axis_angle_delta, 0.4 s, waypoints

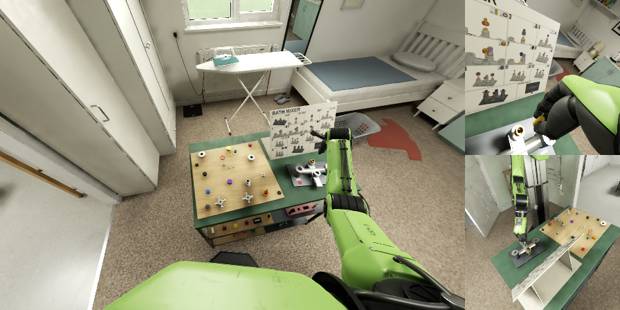R 657 -403 180, 0 0 -100, 80 -60 0, 4, tips 15 36 124, 24 55 126, 6 56 125, -10 42 57. Base. Camera 125 6 798, 60 5 -80, 9 -100 0

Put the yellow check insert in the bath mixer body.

position: 0.0 0.1 -4.1; rotation: -0.83 -0.10 -0.55 0.1; gripper: 0.0; thumb: 0.1 0.8 -0.2; index: -0.1 -0.5 -0.2; middle: 0.0 -0.2 -0.1; ring: 0.0 0.0 0.0
base: 0.0 0.0 0.0
